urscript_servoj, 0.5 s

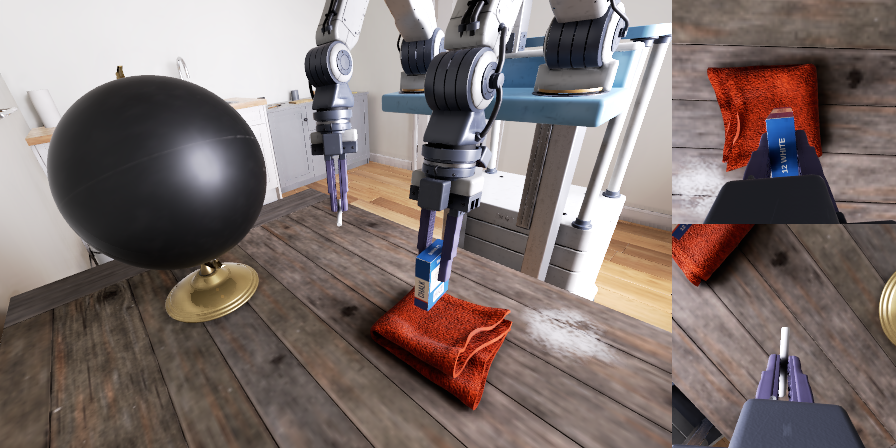R joints -18 46 96 10 29 -35, 754 -12 132, 12 12 -98, 71 -71 0, 8. L joints 3 48 100 -2 23 6, 771 215 104, 16 2 -99, 12 -99 0, 22. Torso joints 736. Camera 1092 426 381, -53 -71 -46, -77 63 -9
servoj([-0.3097, 0.8001, 1.6821, 0.1679, 0.5110, -0.6188]) # right
rq_move(230) # right
servoj([0.0549, 0.8330, 1.7419, -0.0355, 0.4090, 0.0980]) # left
rq_move(186) # left
set_torso([0.736])

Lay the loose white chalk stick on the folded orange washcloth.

servoj([-0.3097, 0.8000, 1.6829, 0.1689, 0.5099, -0.6199]) # right
rq_move(237) # right
servoj([0.0240, 0.8920, 1.7557, -0.0593, 0.3388, 0.1569]) # left
rq_move(195) # left
